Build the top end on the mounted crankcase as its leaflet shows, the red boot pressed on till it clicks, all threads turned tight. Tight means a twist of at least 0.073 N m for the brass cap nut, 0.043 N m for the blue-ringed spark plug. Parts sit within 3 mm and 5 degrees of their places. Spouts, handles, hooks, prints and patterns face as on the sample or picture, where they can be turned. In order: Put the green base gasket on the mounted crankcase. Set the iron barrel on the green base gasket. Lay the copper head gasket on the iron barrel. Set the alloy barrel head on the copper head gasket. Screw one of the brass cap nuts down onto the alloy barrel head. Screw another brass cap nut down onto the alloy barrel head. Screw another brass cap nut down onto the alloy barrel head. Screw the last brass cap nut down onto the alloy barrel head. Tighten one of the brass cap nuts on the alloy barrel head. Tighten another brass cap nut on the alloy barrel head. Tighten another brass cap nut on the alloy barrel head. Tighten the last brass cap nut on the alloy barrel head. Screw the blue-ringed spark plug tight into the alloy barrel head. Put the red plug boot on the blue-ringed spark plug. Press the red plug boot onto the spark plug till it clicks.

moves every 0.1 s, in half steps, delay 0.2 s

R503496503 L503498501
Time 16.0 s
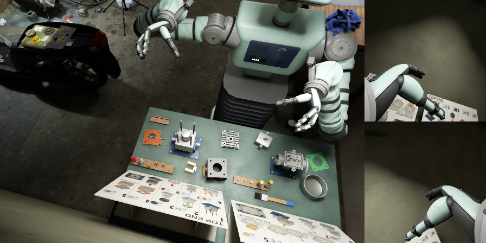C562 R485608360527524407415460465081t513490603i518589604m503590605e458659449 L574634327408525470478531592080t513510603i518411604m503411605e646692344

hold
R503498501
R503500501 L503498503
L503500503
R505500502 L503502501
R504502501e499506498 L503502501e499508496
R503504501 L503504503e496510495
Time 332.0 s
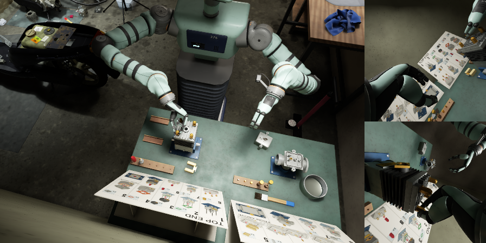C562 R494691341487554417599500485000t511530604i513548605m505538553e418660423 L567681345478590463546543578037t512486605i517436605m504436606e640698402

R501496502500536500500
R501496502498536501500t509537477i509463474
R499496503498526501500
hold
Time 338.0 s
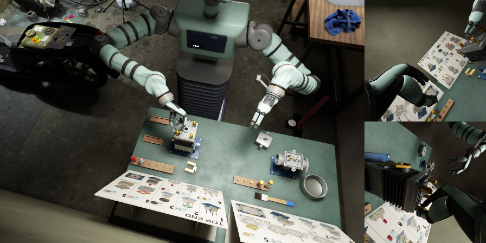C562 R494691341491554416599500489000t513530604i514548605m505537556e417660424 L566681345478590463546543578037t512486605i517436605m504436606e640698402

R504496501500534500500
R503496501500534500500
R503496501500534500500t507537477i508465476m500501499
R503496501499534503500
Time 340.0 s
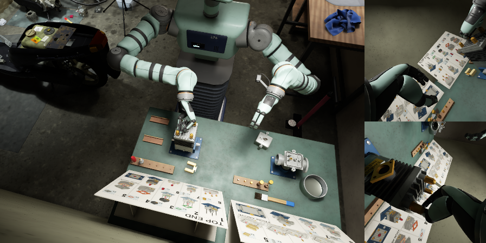C562 R496691342443554438574500432000t516534602i514545604m506538553e434664410 L566681345478590463546543578037t512486605i517436605m504436606e640698402

hold
Rt501527485i506471480m500500501
Rt499512495i503487492m500498503
Rt497493502i500506500m500499505
Rt496487502i498512501m500499507
Rt496486502i498514502
Rt496487501i499509501m500500504
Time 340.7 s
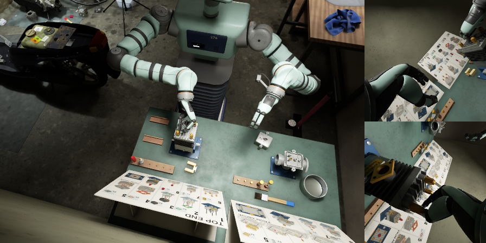C562 R496691342443554438574500433000t516534602i514545604m506537556e434664410 L567681345478590463546543578037t512486605i517436605m504436606e640698402

Rt499495500i500502500
Rt500500501m500500502
Rt501502500
Rt500502500
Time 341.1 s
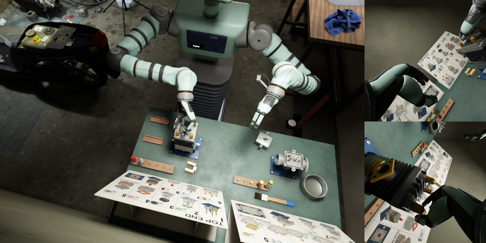C562 R496691342443554438574500433014t512520605i513557605m506536562e434663410 L567681345478590463546543578037t512486605i517436605m504436606e640698402

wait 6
R495472498
R495450493
R518450490
R543458485
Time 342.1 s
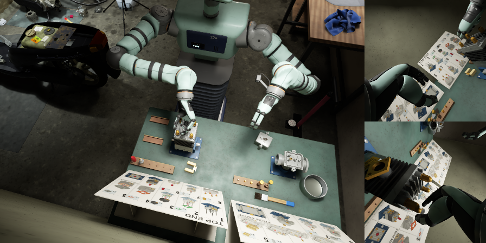C562 R495689341443554438574500433013t512522604i513557605m506536563e434662410 L567681345478590463546543578037t512486605i517436605m504436606e640698402

R554480483
R546504486
R527530493
R509548501
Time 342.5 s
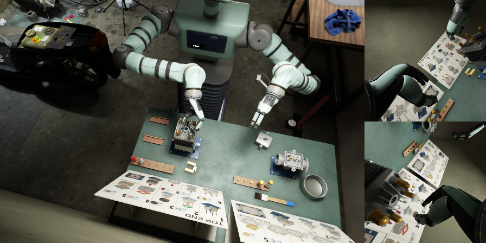C562 R503681338443554438574500433013t512522604i513557605m506536563e442658406 L567681345478590463546543578037t512486605i517436605m504436606e640698402

R501540504
R499522504
R499510504
hold
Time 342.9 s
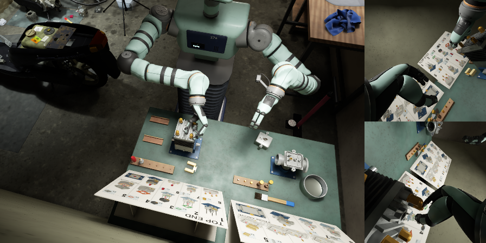C562 R507690336443554438574500433013t512522604i513557605m506536563e445663404 L566681345478590463546543578037t512486605i517436605m504436606e640698402

hold
R496498501
hold
hold
R503494508499492498500
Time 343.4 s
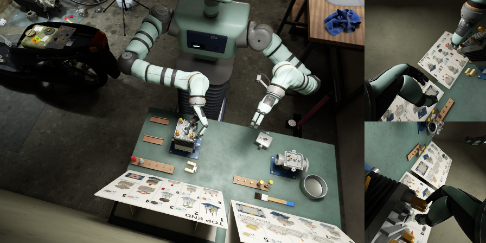C562 R507692336443554438574500433013t512522604i513557605m506536563e445665404 L567681345478590463546543578037t512486605i517436605m504436606e640698402

R507494513499486498500t500502500i500498500
R502494512t500504500i500496500
Rt500504500i500496500e498494501
Rt500504500i500496500
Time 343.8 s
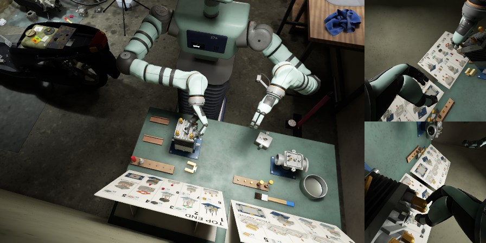C562 R508691337447554435577499437012t512522604i513556605m506536563e443665405 L567681345478590463546543578037t512486605i517436605m504436606e640698402

Rt500504500i500496500
Rt500504500i500496500
Rt500504500i501495500
Rt500504500i500501500
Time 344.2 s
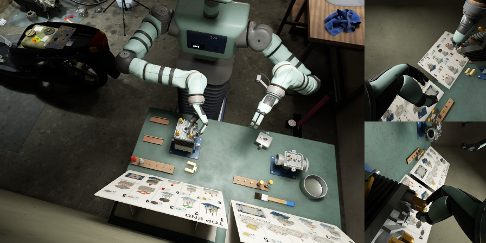C562 R508691338448554434578500437005t513527604i513552605m506536563e443664405 L567681345478590463546543578037t512486605i517436605m504436606e640698402

R499498503t500507498i501492497m500500499
Rt502521490i504477489m500500498
Rt505533481i508465479m500500497
Rt506536477i509464475
Rm500500497
Ri508465476
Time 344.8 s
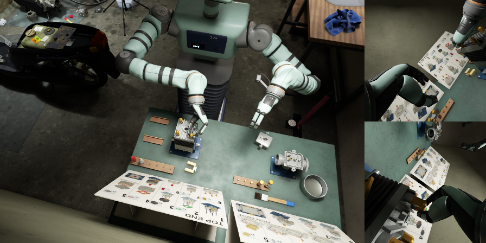C562 R508691338448554434578499437000t513531604i514549605m506537561e443664405 L566681345478590463546543578037t512486605i517436605m504436606e640698402

Rm500500497
hold
hold
R500496500500514500500m500500497
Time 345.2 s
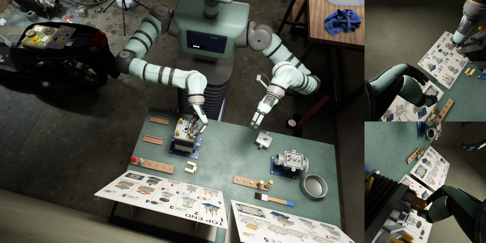C562 R508691338448554434578499437000t513531604i513549605m506537557e443664405 L566681345478590463546543578037t512486605i517436605m504436606e640698402

R502498499500528500500
R504498499500534500500
R501498497500536500500m500501498
R501496497500536500500
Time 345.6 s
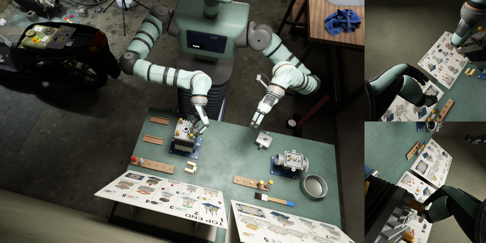C562 R508691337439554442569499427000t513531604i513549605m506537554e447664404 L567681345478590463546543578037t512486605i517436605m504436606e641698402

R502496499500534500500
R501498497498534501500
R501498497498534501500
R501496497500534500500e556496495
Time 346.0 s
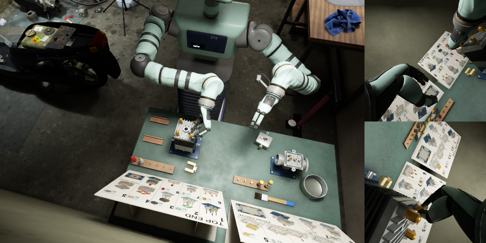C562 R508691337426555460547499412000t513531604i514548605m506538553e458664401 L567681345478590463546543578037t512486605i517436605m504436606e640698402

R501496497500534500500
R499498498500534500500
R499498496500534500500
R499496496500536500500
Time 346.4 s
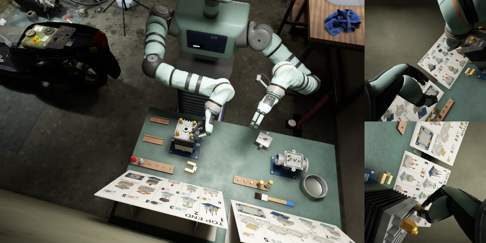C562 R508691337418554481523499403000t513531604i514548605m506538553e470664400 L567681345478590463546543578037t512486605i517436605m504436606e640698402

R499498498500532500500
R498498501500518500500
R499496503500506500500
hold
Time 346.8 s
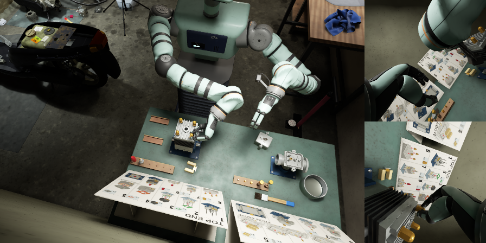C562 R508691337416554501499500400000t512530604i514548605m506538553e483665400 L567681345478590463546543578037t512486605i517436605m504436606e640698402

hold
Rt505529485i506473484
Rt502511496i502490496
Rt500499500i500501500
Rt500499500i500501500
Rt500499500i500502500
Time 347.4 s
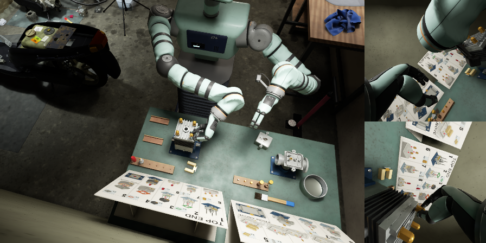C562 R508691336416554502498500400002t513529604i514548605m506538553e484665401 L567681345478590463546543578037t512486605i517436605m504436606e640698402

Rt500499500i500502500
Rt500495499i499506500m500500501
Rt500494499i499506500m500500503
Rt500496500m500499504
Rm500499506
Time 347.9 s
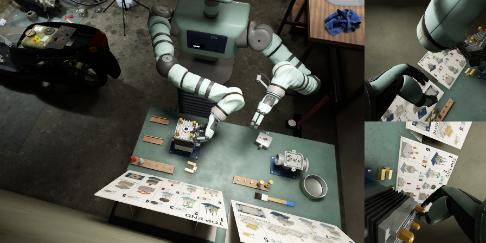C562 R508691336416554502498500400007t512526604i514552605m506538553e484665401 L567681345478590463546543578037t512486605i517436605m504436606e640698402

Rm499500504
Rm499501503
Rm500500502
Rm500500502
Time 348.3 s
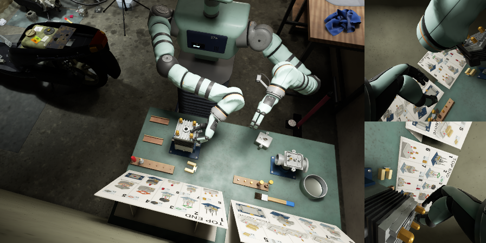C562 R508691336416554502498500400013t512521604i513556605m506537559e484665401 L567681345478590463546543578037t512486605i517436605m504436606e640698402

hold
Rm500500502
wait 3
R496498506
hold
R498496505
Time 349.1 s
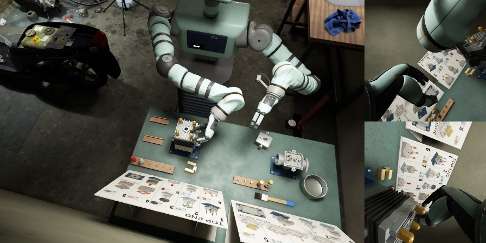C562 R508691336416554502498500400013t512522604i513557605m505537562e484665401 L567681345478590463546543578037t512486605i517436605m504436606e640698402

hold
R500496506498492501500
R498496507498478501500
R497498510500466500500
R495498510500464500500
